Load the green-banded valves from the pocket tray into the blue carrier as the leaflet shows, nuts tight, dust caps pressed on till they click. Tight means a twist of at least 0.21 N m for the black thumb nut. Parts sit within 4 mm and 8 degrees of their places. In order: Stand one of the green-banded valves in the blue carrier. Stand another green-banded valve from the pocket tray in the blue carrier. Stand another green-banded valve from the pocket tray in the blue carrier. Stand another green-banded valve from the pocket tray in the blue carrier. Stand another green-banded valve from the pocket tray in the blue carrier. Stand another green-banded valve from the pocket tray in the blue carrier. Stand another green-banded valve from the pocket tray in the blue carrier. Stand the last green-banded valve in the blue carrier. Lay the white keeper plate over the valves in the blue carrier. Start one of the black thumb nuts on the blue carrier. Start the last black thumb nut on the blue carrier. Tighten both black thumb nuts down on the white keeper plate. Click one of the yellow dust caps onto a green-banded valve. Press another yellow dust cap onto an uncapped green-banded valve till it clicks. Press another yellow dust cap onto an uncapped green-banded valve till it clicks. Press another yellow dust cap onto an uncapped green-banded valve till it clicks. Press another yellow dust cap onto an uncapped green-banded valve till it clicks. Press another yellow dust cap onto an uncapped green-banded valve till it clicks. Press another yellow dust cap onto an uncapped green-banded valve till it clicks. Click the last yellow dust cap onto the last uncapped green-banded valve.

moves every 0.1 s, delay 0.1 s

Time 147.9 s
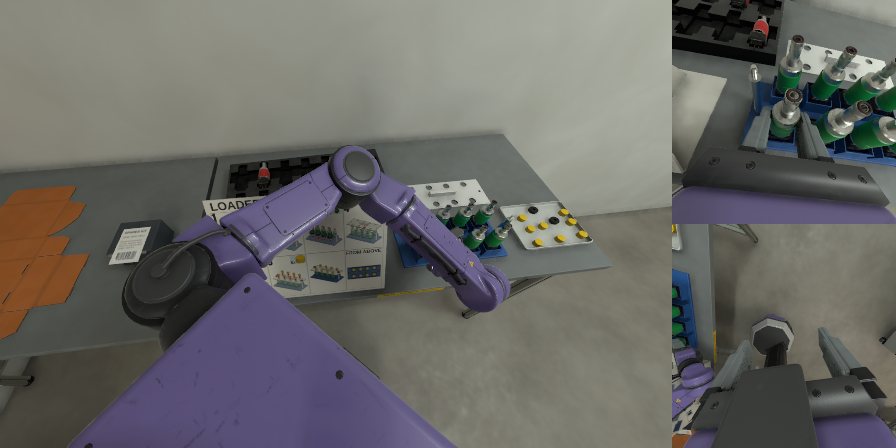C556 R645587249500600500555500416094e618557174 L565646333490561578599500512037e505576326 E538556

hold
L499501500499500500514
L499501500499500500508
hold
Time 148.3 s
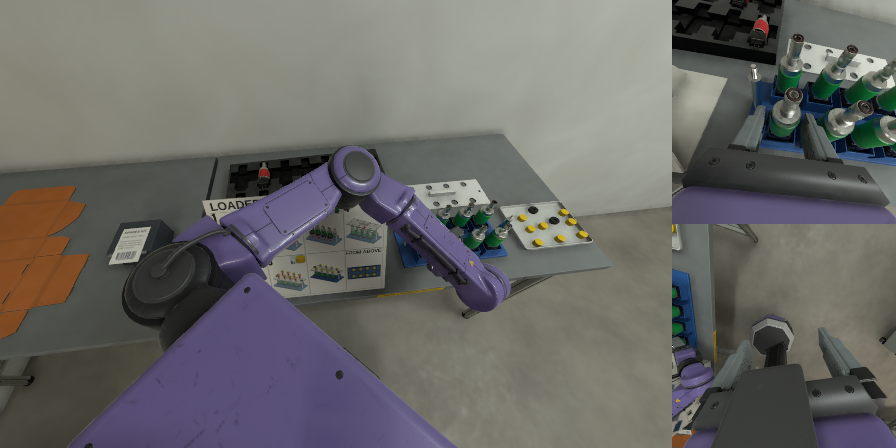C556 R645587249500600500555500416094e617557174 L565647333490562578599500512045e504576326 E538556

L500500500500500500500
L500494497
L501484490
L500468485e503477497
L495452481e500465499
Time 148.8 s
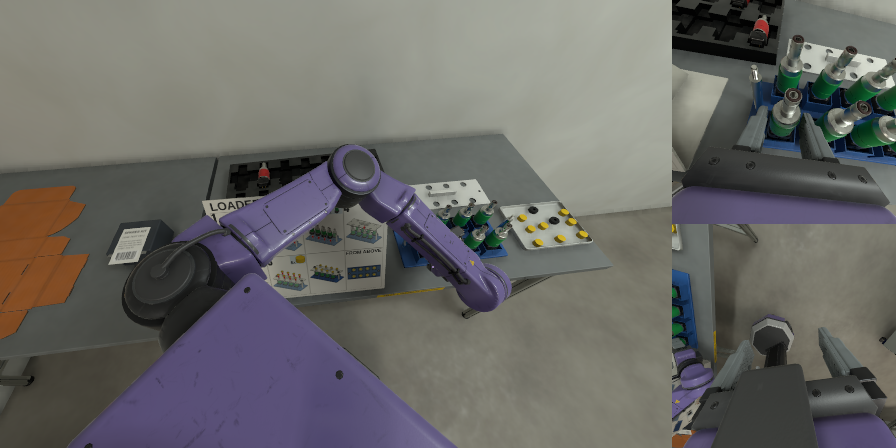C556 R645587249500600500555500416094e617557174 L565644331490562578599500512045e505573326 E538556

L485439485499498499500e489454506
L472431494496496496500
L459429505493491491500
L449431514490487487500e439444527
